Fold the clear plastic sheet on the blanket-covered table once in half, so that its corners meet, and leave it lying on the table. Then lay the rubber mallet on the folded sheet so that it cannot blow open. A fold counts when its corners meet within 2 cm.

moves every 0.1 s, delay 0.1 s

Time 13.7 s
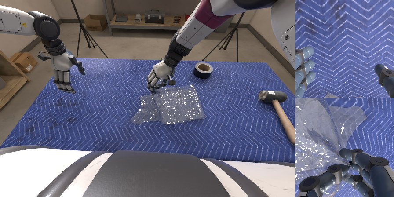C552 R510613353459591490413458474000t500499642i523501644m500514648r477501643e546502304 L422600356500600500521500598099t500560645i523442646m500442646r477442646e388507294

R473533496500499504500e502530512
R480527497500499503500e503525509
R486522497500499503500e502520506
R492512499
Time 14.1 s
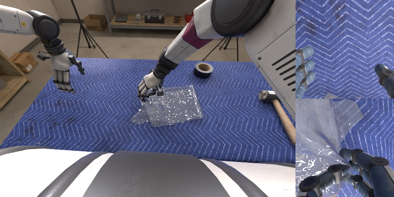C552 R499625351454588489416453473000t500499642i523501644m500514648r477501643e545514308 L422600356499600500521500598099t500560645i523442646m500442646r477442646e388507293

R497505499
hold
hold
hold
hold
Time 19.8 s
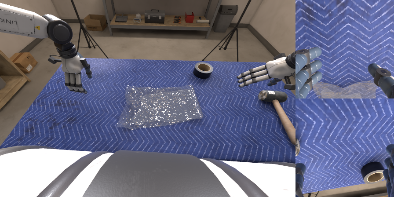C552 R634604356491595529401489503126t500424645i523574646m500574647r477574647e599496295 L434603354499600500515500599076t500548645i523454646m500454646r477454646e394505298

R554504502503504496500 L545511495500493500500t500498500
R553505501503504496500 L545513495500493499500t500495500i500503500m500503500r500503500
R553507502504505495500 L544515497500493499500t500488500i500506500m500506500r500506500
R551510502504505496500e526531494 L542516498500493500500t500497500i500501500m500501500r500501500
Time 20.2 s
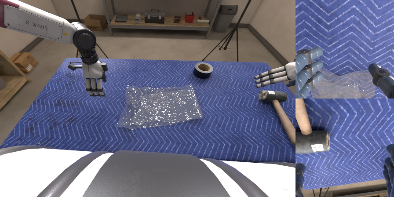C552 R660606357498594534401495510126t500424645i523574646m500574647r477574647e612509294 L455609352499600500503500600072t500547645i523457646m500457646r477457646e411505308

R544516502503504496500 L537516500500494500500i500498500m500498500r500498500
R534521501503503497500 L531516502500495500500t500503500
R519522501503503497500 L523514503500496499500
R508519500 L516511502500497499500
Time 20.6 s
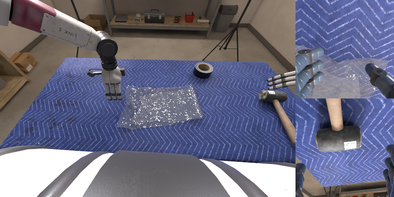C552 R677613357504593537401499515126t500424645i523574646m500574647r477574647e620523292 L470615352499600499495501600070t500545645i523457646m500457646r477457646e422509314

R501511501 L508506501
hold
R499501500
hold
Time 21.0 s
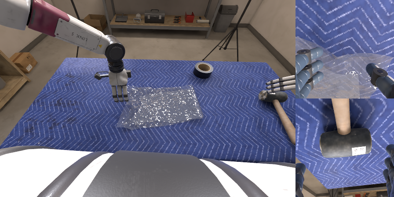C552 R678617357506592538401500516126t500424645i523574646m500574647r477574647e620525292 L473618353499600499492501600071t500545645i523456646m500456646r477456646e424510315

R500500500
hold
R500503500 L502503500500499500500t500501500i500499500m500499500r500499500
R499508500 L505508499500498500500
R499515502 L508513499500497500500
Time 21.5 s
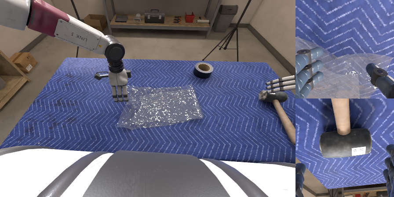C552 R678618357506592538401500516126t500424645i523574646m500574647r477574647e620525292 L473618353500600499492501600071t500545645i523456646m500456646r477456646e425510315

R499519504 L511516499500496500500
R500522505 L512519498500494500500
R501524507 L513522498501494500500
R501522508 L510524499501494500500
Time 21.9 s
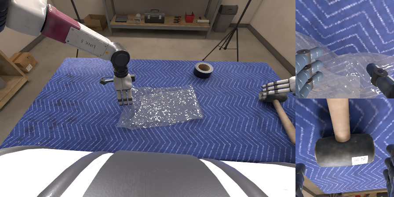C552 R678625359506592538401500516126t500424645i523574646m500574647r477574647e620533293 L478625352500600499486501599072t500546645i523456646m500456646r477456646e429514317

R501518507 L507526499500493500500
R501513505 L504524500500494500500
R501509504t500501500i500499500m500499500r500499500 L502519500500495500500
R501506503t500506500i500495500m500495500r500495500 L500514500500497500500
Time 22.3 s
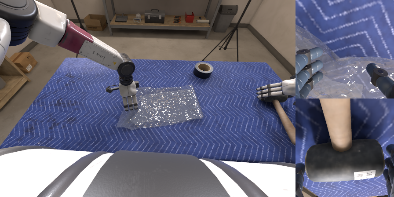C552 R678633361506592538401500516126t500424645i523574646m500574647r477574647e620545293 L481635351499600499477501597072t500546645i523456646m500456646r477456646e435521319

Ri500495500 L499511499501498500500
Rt500505500i500495500m500495500r500496500 L499507500
Rt500504500i500495500m500496500r500496500 L500505500500499500500t500499500i500501501m500501501r500501501
Rt500503500i500495500m500495500r500496500 Lt500496500i500502501m500503501r500503501
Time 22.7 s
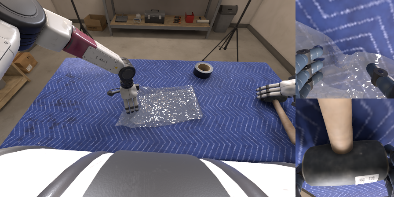C552 R678635362506592538401500516121t500430645i523569647m500569647r477569647e620548292 L481639352500600500474500596072t500546645i523456646m500456646r477456646e436524320

Rt500503500i500495500m500496500r500496500 Lt500488499i500507500m500507500r500507500
R500500500t500503500i500496500m500496500r500496500 Lt500480497i500511499m500511499r500511499
Rt500503500i500496500m500496500r500496500 Lt500479497i500511499m500512499r500512499
Rt500503500i500501500m500501500 Lt500481497i500513499m500513499r500513499
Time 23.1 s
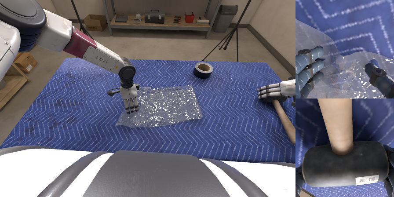C552 R678635362506592538401500516112t500434645i523563647m500564647r477564647e620548292 L481639352500600499473501596062t500539644i523459646m500459646r477458646e436524320

Rt500503500i500501500r500502500 Lt500490499r500512500
Rt500503500 Lt500499501i500506500m500507500r500509500
Rt500503501i500497500m500497500r500498500 Lt500506502i500502501m500503501r500506501
Rt500511502i500492501m500492501r500492501 Lt500507502r500504501
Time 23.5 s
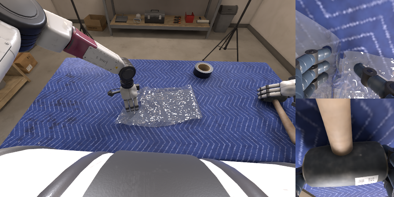C552 R678635362506592538401500516110t500437645i523563647m500565647r477564647e620548292 L481639351500600499473501596038t500524642i523469645m500468646r477466646e436524320

Rt500519503i500488502m500488502r500488502 Lt500505502i500499501m500500501r500500501
R500497501500499499500t500519502m500489502r500489502 Li500502500m500504500r500505500
R501491501500498499500t500518501i500488501m500488501r500488501 Lt500502501i500503500m500505500
R501483501500495500500 Lt500499501i500504500
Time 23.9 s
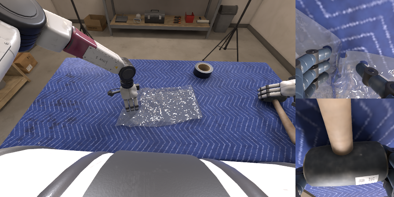C552 R678634362506592538401500515104t500441646i523561647m500562647r477562647e620547293 L481639351500600499473501596041t500527644i523469646m500468646r477466646e436524320

R500476501500493500500i500487501 Lt500498501i500504500m500505500r500506500
R499467501500490500500i500488501 Lt500497501i500504500r500512500
R497458500499488500500e505470497 Lt500496500i500505500m500501500r500500501
R492455499499486500500e503463497 Lt500496500i500510500m500499500r500498500
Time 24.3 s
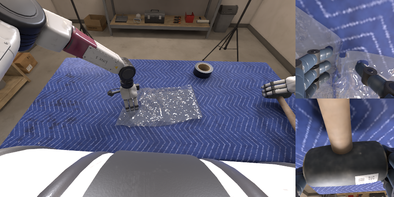C552 R678625362502592540400500505103t500440646i523560647m500561647r477561647e621540292 L481639351500600499473501596038t500526645i523472646m500470647r477469647e436524320

R482459499499485500500 Lt500496500i500505500m500499500
R471469499499486500500 Lt500496500i500510500
R463478499499486500500 Lt500495500i500500499
R458487498499485500500 Lt500495500r500500501
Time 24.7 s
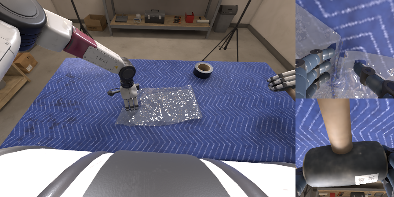C552 R671610362494592539401501485103t500440646i523560647m500561647r477561647e620523291 L481639352500600499473501596035t500523645i523475647m500470646r477468646e436524320

R456493499499485500500e482472505 Lt500494498i500505499m500504500r500504500
R455497499499486500500e480478507 L499503499t500488495i500509498m500508499r500508499e501502501
R456497498499486500500 L499500499t500483493i500512498m500511498r500511498e502497500
R456497497498485500500 L500494500501501500500t500485494i500511498m500510498r500511498
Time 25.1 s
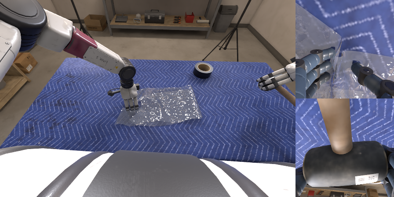C552 R653607361487592538407501464103t500440646i523560647m500561647r477561647e613510293 L481639352500600499473501596028t500518643i523477646m500472646r477470646e436524320

R456496498498485500500 L502486501501502500500t500489496i500508498m500508498r500509498
R455497497499486501500 L508483499500503500500t500493498i500506499m500507499r500507499
R455497498499486501500 L516482498500504500500t500495499i500505499
R456498498499485500500 L524487497500504500500t500496500i500505500m500505500r500504500
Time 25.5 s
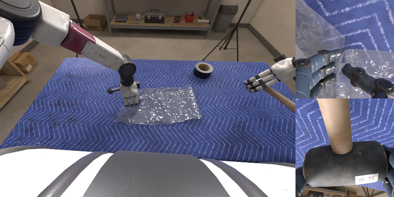C552 R634606360479592533416501445103t500440646i523560647m500561647r477561647e607502293 L483634351500600500475500597003t500503638i523488644m500482644r477481644e437520319

R456498498499485500500e486489502 L529493497500504500500t500496500i500504500m500504500r500504500
R457499497499486500500e488491502 L530497497500503500500t500496500i500504500m500504500r500504500
R457499498499486500500e479492506 L530497496500504500500t500495499i500504500m500505499r500504500
R456500497499486500500e475494509 L530498496500504500500t500494498i500504499m500507498r500504499
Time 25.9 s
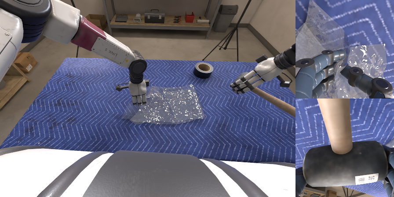C552 R615606359472592528430501428103t500440646i523560647m500561647r477561647e601497294 L494630350499600500481500598000t500501639i523493644m500485645r477486644e444519319

R455502497499485500500 L530499497500504500500i500504499m500508498r500504499
R456502498500485500500 L526501497500504499500t500494497
R457503497499486500500 L520508495500503499500m500509498r500503500
R456503498499486499500 L509514495500503500500t500493497i500502500
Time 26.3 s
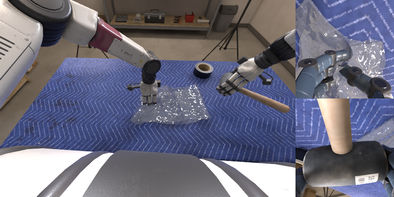C552 R596607358467592521447501415103t500440646i523560647m500561647r477561647e592495297 L506630349499600500487500599000t500500639i523497643m500484646r477489644e452521320

R456503498500486499500 L496517496500503500500m500510497
R456502498500486500500 L491517497500503499500i500502500r500502500
R456502498499485500500e481502506 L494514498t500492497m500511497
R456503498499485499500e477503507 L497510499500501500500t500492496
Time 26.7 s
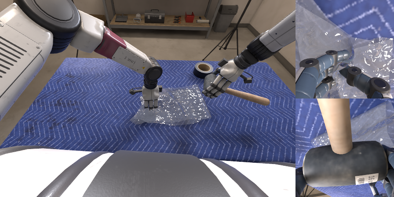C552 R577609357463592514466501406103t500440646i523560647m500561647r477561647e583495300 L507637347500600499491501600000t500499640i523499643m500484646r477491644e454526320

R457503498500486499500e467502507 Li500502499m500512496r500502499
R459502498500487500500 Lt500492496m500513496
R463502498500488500500
R471501499500490500500
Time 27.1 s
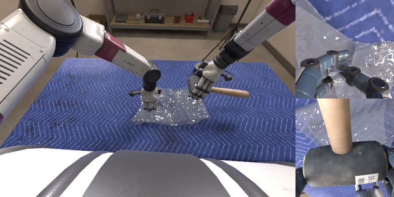C552 R559611357461592505486500401103t500440646i523560647m500561647r477561647e572497303 L507639347500600499492501600000t500498640i523500643m500483647r477492643e454528321

R478500499500493499500
R486499499500496499500
R494499500 Lr500502500
hold
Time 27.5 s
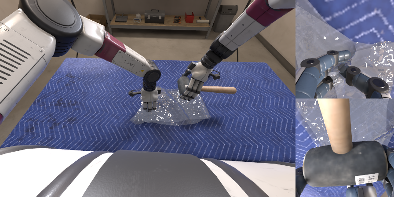C552 R549612356461592501498500400103t500440646i523560647m500561647r477561647e566498304 L507639347500600499492501600000t500498640i523500642m500483647r477493643e454528320

hold
Li500502500
hold
Lt500492495
Lm500514496
hold
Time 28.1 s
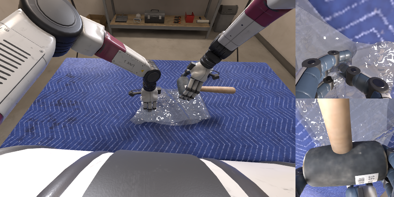C552 R549612356461592501498500400103t500440646i523560647m500561647r477561647e565498304 L506639347500600499492501600000t500498640i523502643m500483647r477494643e454528320

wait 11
Ri500489501m500488502r500488502
hold
hold
hold
hold
hold
hold
R494500498 L499499500
R487501496 L499498500
R479502494500501499500 L497498501t500491496
R475503493 L496499501t500491495
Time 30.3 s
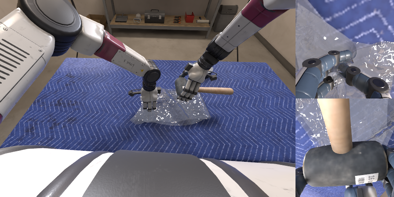C552 R545613355461592501498500400103t500440646i523560647m500561647r477561647e564498304 L506639347500600499492501600000t500498640i523502643m500483647r477494643e454527320

R471505491500502499500 L496500501
R470506491 L496501501t500491495i500501500m500515495r500501500
R470508491500501499500 L498502500
R472512492500502499500e490506502 L499502499
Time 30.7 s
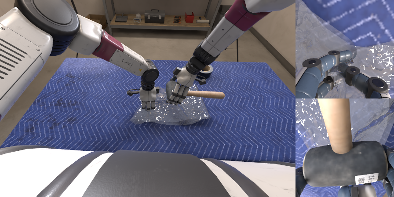C552 R533616352461592502495500400103t500440646i523560647m500561647r477561647e557498303 L505639348500600499492501600000t500498641i523502643m500483648r477494644e453527321

R477519493e495513506
R484524496500502500500e496517508
R491524498e495519508
R496522499e498519508
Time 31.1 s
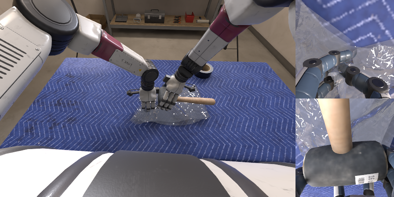C552 R524625349461592503492500400103t500440646i523560647m500561647r477561647e554502305 L504639347500600499492501600000t500498641i523502643m500483648r477495644e452527320

R499518500500501499500e500515506 Li500501500
R499514500e499513505
R499510500e498509503 Lt500490495r500501500
R500508499e499508503 Lt500491495
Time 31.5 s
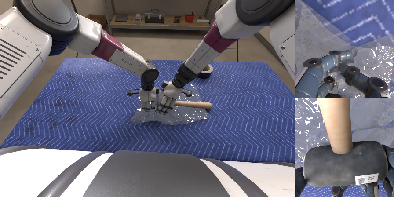C552 R523633349462592503492500400103t500440646i523560647m500561647r477561647e554509308 L504639348500600499492501600000t500498641i523503643m500483648r477495644e452527321

R500505500501501500500e500503501 Lt500497498i500497501m500513496r500499500
Re500502501 Lt500507502i500491503m500510498r500496502
L500500500t500520504i500484503m500501499r500489503
Lt500515504i500488503m500506499r500495503
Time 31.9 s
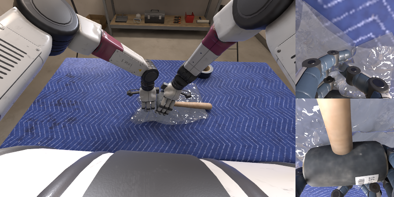C552 R523634350462592504491501400103t500440646i523560647m500561647r477561647e554511309 L505639348500600499492501600000t500501641i523498645m500484648r477493645e452527321

L500499501t500523503i500485501m500495499r500488501
L500498500t500510502i500494501m500499500r500495501
L500493500t500516500i500489500m500490499r500487500
L499486500500501500500t500516500i500484500m500484500r500483500
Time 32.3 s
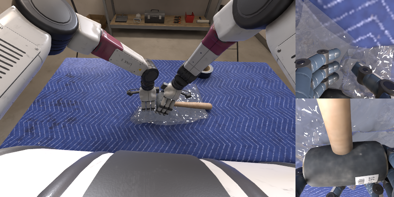C552 R523634349462592504491501400103t500440646i523560647m500561647r477561647e554511309 L504638348500600499492501600018t500520645i523484647m500484647r477484646e452527321

L498477500500502500500t500521499i500478500m500478500r500481500
L496470499500503500500t500524499i500475500m500474500r500478500
L490461498500503500500t500523500i500476500m500476500r500476500
L482456496500504500500r500482500
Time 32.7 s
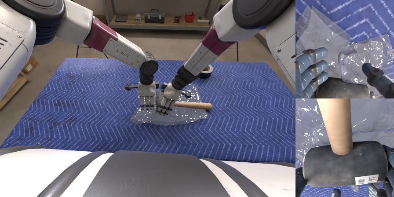C552 R523634349462592504491500400103t500440646i523560647m500561647r477561647e554511309 L503627347500600500495500600064t500542645i523460647m500460647r477461647e449520320

L469461494500504501500e468466489
L459471492499504501500e463472488
L452482491499504500500i500498500e458480488
L449490491499504500500
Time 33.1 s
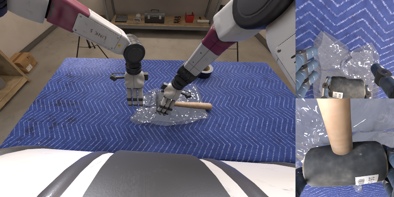C552 R523634349462592504491500400103t500440646i523560647m500561647r477561647e554511309 L486612344500600500502500600088t500554645i523448647m500448647r477447647e431504314

L453493491499504500500
L459494492499504501500
L468496493
L477497495500502501500
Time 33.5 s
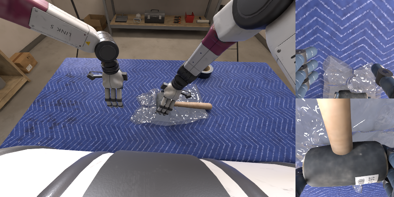C552 R523634349462592504491501400103t500440646i523560647m500561647r477561647e554511309 L470609341500600500507500600089t500554645i523447647m500448647r477447647e419501309

L488499498
L496500499
hold
hold
R503500496500503500500
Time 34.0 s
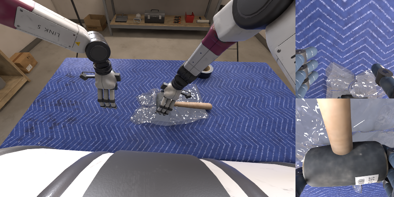C552 R523634349462592504491501400103t500440646i523560647m500561647r477561647e554511309 L465609340499600500508500600089t500554645i523447647m500448647r477447647e413500307

R507501492500507500500
R508501490500509500500
R508501490500508500500
R505501493
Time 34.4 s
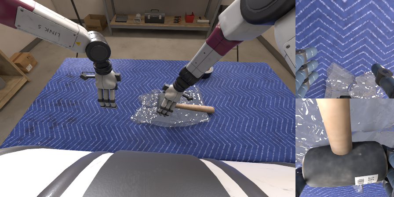C552 R525634347462592507483501401103t500440645i523560647m500561647r477560647e557509308 L465609340499600500508500600089t500554645i523447647m500448647r477447647e414500307

hold
R500501499499501501500
hold
hold
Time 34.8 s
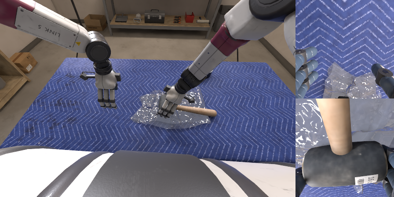C552 R526634346462592508479501402103t500440645i523560647m500561647r477560647e559509308 L465609340499600500508500600089t500554645i523447647m500448647r477447647e414500307

hold
hold
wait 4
R502500501
R504500503
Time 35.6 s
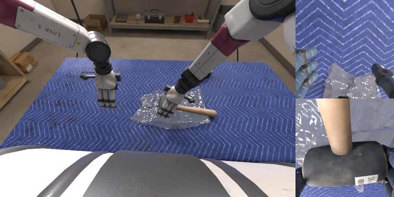C552 R526634346462592508479500402103t500440645i523560647m500561647r477560647e559509308 L465609340499600500508500600089t500554645i523447647m500448647r477447647e414500307

R506500505
R506500506
R504500505
hold
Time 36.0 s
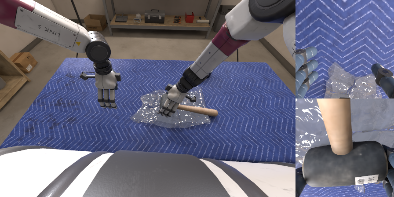C552 R528634347462592508479500402103t500440645i523560647m500561647r477560647e559509309 L465609340499600500508500600089t500554645i523447647m500448647r477447647e414500307

hold
hold
R500500503
R499500504
R498500504
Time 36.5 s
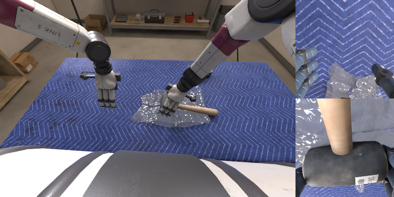C552 R528634348462592508479500402103t500440645i523560647m500561647r477560647e559509309 L465609340499600500508500600089t500554645i523447647m500448647r477447647e414500307

R498500504
hold
hold
hold
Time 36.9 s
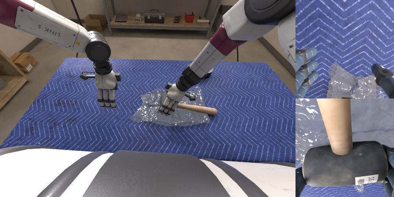C552 R528634349462592508479500402103t500440645i523560647m500561647r477560647e558510309 L465609340499600500508500600089t500554645i523447647m500448647r477447647e414500307

R500499500500500499500
hold
R500499500500500500500
hold
R500501500500500501500t500516501i500491501m500489501
